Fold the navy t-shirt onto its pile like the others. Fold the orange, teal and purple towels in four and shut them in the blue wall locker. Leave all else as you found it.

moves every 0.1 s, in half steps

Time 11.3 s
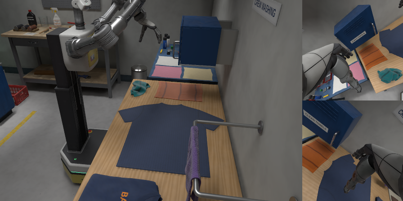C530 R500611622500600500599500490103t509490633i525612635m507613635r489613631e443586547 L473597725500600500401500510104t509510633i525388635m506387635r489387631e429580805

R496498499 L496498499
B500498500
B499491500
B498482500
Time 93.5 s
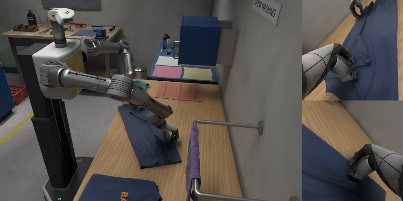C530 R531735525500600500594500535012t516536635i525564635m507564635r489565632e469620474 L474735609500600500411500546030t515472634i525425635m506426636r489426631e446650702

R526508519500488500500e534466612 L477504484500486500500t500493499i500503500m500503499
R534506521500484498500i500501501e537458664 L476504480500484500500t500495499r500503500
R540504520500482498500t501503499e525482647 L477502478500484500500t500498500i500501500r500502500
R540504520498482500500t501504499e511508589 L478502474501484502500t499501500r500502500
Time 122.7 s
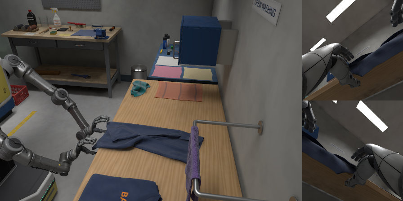C530 R419744518599496485496400501077t511505634i525599636m507598635r489600632e313720488 L429743569599496485504600500078t511497634i525403635m507403635r489402631e334718625

Rt500503500i500496500m500495500r500496500 Lt501496500i500506500m500505500r500505500
Rt501504500i500496500m500495500r500496500 Lt501496500i500506500m500505500r500505500
Rt501504500i500496500m500495500r500496500 Lt501496500i500505500m500505500r500505500
R498496500t501504500i500496500m500495500r500496500 Lt501495500i500505500m500505500r500505500
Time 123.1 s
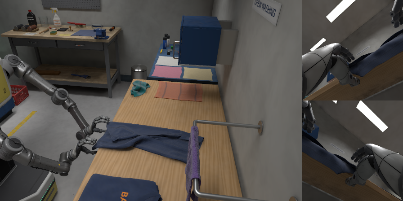C530 R419744518599496485496400501066t512510634i525594636m507591635r489595632e313720488 L429743569599496485504600500065t512492634i525411635m507409635r489408631e334718625

Rt501504500i500496500m500495500r500496500 Lt501495500i500505500m500505500r500505500
Rt501504500i500496500m500495500r500496500 Lt501495500i500505500m500505500r500505500
Rt501504500i500496500m500495500r500495500 Lt501495500i500505500m500505500r500505500
Rt501504500i500495500m500495500r500495500 Lt501495500i500505500m500505500r500505500
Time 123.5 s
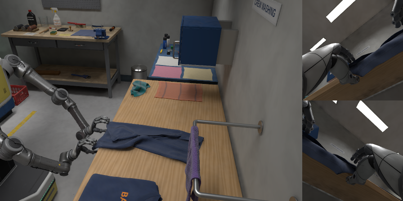C530 R419744518599496485496400501056t513515634i525589636m507585635r489589632e313720488 L429743569599496485504600500053t513486634i525417635m507415635r489415631e334718625

Rt501504500i500495500m500495500r500495500 Lt501496500i500505500m500505500r500505500
Rt501504500i500495500m500495500r500495500 Lt501496500i500505500m500505500r500505500
Rt501503500i500495500m500495500r500495500 Lt501496500i500505500m500505500r500505500
Rt501503500i500495500m500495500r500494500 Lt501496500i500505500m500505500r500505500
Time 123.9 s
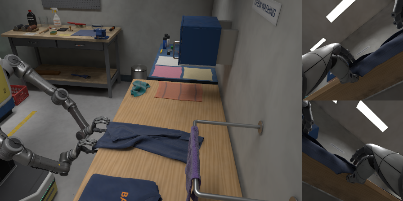C530 R419744518599496485496400501045t513519634i525583636m507579635r489583632e313720488 L429743569599496485504600500042t513481634i525423635m507422635r489421631e334718625

Rt501503500i500494500m500495500r500494500 Lt501496500i500505500m500505500r500505500
Rt501504500i500494500m500495500r500494500 Lt501496500i500505500m500505500r500505500
Ri500494500m500495500r500494500 Lt501496500i500505500m500505500r500505500
Rt501504501i500494500m500495500r500494500 Lt501496500i500505500m500505500r500505500
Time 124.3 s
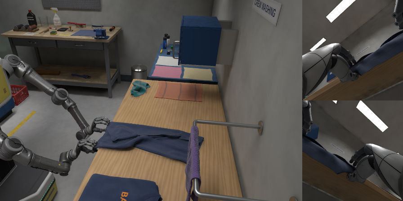C530 R419744518599496485496400501034t514523634i525575636m507573635r489575632e313720488 L429743569599496485504600500031t514476634i525430635m507428635r489427631e334718625

Ri500494500m500495500r500494500 Lt501496500i500505500m500505500r500505500
Rt501504500i500494500m500495500r500494500 Lt501496500i500505500m500505500r500505500
Rt501506500i500494500m500495500r500494500 Lt501496500i500505500m500505500r500505500
Rt501506500i500494500m500495500r500494500 Lt501496501i500506500m500505500r500505500
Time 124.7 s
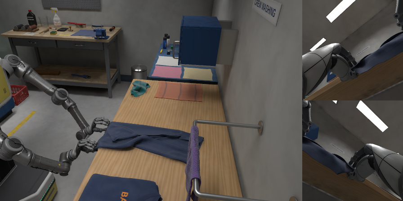C530 R419744518599496485496400501023t515528634i525568636m507566636r489568632e313720488 L429743569599496485504600499021t515471634i525435636m507434636r489434631e334718625

Rt501505500i500494500m500494500r500494499 Lt501496501i500506500m500506500r500505500
Rt501506500i500494500m500494500r500494499 Lt501495500i500507499m500506499r500505500
Rt501506500i500493500m500494500r500494500 Lt501494500i500507500m500506500r500505500
Rt501505500i500493500m500494500 Lt501494500i500507500m500506500r500505500
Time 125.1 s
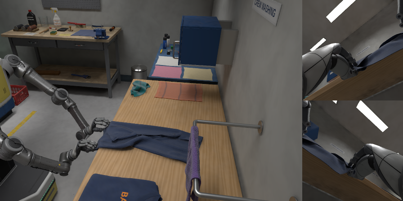C530 R419744518599496485496400501008t516535635i525560636m507559636r489560631e313720488 L429743569599496485504600499009t516466634i526442636m507439636r489440631e334718625

Rt501505500i500493500m500494500r500495500 Lt501494500i499507499m500506500r500505500
Rt501506500i500493498m500494499r500494500 L500498502t501493500i499506498m500507499r500505500
Rt501507500m500495499r500494500 Lt501493500m500507499r500505500
Rt501505499i499497499m500497499 Lt501495499m499503499r500504500
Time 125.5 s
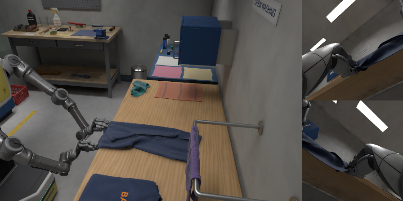C530 R419744518599496485496400501002t516536636i525552635m507556637r489554632e313720488 L429743569599496485504600500001t516464636i525447635m507445637r489446631e334718625

Rt502519494i498492497m499492496 Lt502480494i498509497m499507497
Rt504532487i496486493m498488494 Lt504468487i496515493m499511494
Rt505540481i494481490m498485492 Lt505460481i494519490m499513493
R498496501t505540482 Lt505461482
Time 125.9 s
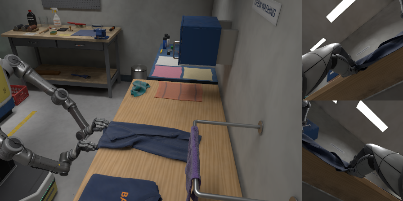C530 R419744518599496485496400501001t516538635i523553635m506556637r489552632e313720488 L429743569599496485504600500000t516462635i522447635m509446636r489449631e334718625

Rt505539482i496479490 L498494500t505461482i497521490
R498494500t505538482i494480490 Lt505462482
R498494500t505538482 L500492500t505462482
R498494500t505539482 L500492502t505462482
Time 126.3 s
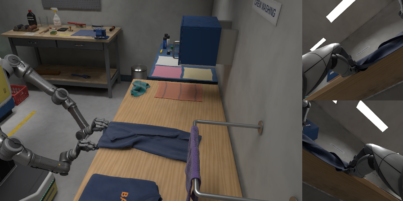C530 R419743518599496485496400501000t516538635i525552635m509556637r489552632e313720487 L429743569599496485503600499000t516462635i525448635m509445636r489449631e334718626

R498492500t505539482 L500492502t505462482
Rt505539482 L500492502t505462482
R498494500t505539482 L498492500t505462482
R498494501t505539482 L498492500t505462482
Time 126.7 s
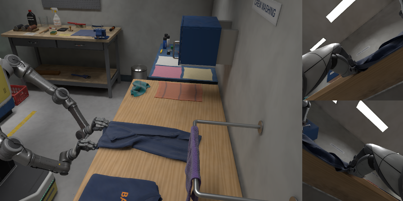C530 R419742518599496485496400501000t516538635i525552635m509556637r489552632e313719486 L429742569599497485503600500000t516462635i525448635m509445636r489449631e335717627

R498492501t505539482 Lt505462482
R498492500t505539482 L498494501t505462482
Rt505539482 L498492501t505462482
R498494501t505539482 Lt505462482
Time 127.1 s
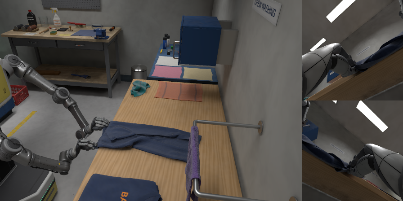C530 R419741518599496485496400501000t516538635i525552635m509556637r489552632e313719485 L429741569599496485504600500000t516462635i525448635m509445636r489449631e335717628

R498492501t505539482 L498494500t505462482
Rt505539482 L498492500t505462482
R498494500t505539482 Lt505462482
R498494500t505539482 L500494502t505462482
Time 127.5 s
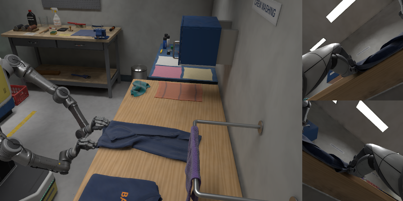C530 R419740518599496485496400501000t516538635i525552635m509556637r489552632e313718485 L429740569599496485504600500000t516462635i525448635m509445636r489449631e336716628

R498492500t505539482 L498494501t505462482
Rt505539482 L498492501t505462482
R498494501t505539482 Lt505462482
Rt505539482 L498494501t505462482
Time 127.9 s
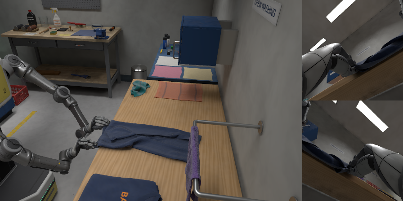C530 R419740518599496485496400501000t516538635i525552635m509556637r489552632e313718484 L429739569599496485504600500000t516461635i525448635m509445636r489449631e336716629

Rt505539482 Lt505462482
R498496500t505539482 Lt505462482
Rt505539482 Lt505462482
Rt505539482 Lt505462482
Rt505539482 Lt505462482
Rt505539482 Lt505462482
Rt505539482 Lt505462482
Rt505539482 Lt505462482
Rt505539482 Lt505462482
Rt505539482 Lt505462482
Rt505539482 Lt505462482
Rt505539482 Lt505462482
Rt505539482 Lt505462482
Rt505539482 Lt505462482
Rt505539482 Lt505462482
Rt505539482 Lt505462482
Rt505539482 Lt505462482
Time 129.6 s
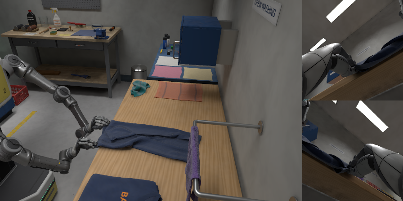C530 R419739518599496485496400501000t516538635i525552635m509556637r489552632e313718484 L429739569599496485504600500000t516461635i525448635m509445636r489449631e336716630

R498494501t505539482 L498494500500500502500t505462482
R496486501501500504500t505539482 L494486500501500504500t505462482
R494474499503500513500t505539482 L489474503501500511500t505462482e516476541
R488458497503500519500t505539482 L484458504501500519500t505462482
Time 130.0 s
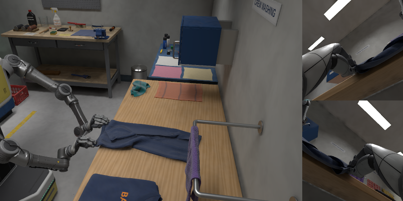C530 R418736518599503485503400500000t516538635i525552635m509556637r489552632e312716479 L428736570599503485497600500000t516461635i525448635m509445636r489449631e338713635

R484444498504500526500t505539482e492462424 L480444505504500526500t505462482
R482434499503500530500t505539482 L476434506505500530500t505462482
R479430501504500532500t505539482 L473430508504500532500t505462482
R477428500504498532500t505539482 L470430505504502532500t505462482e508452566
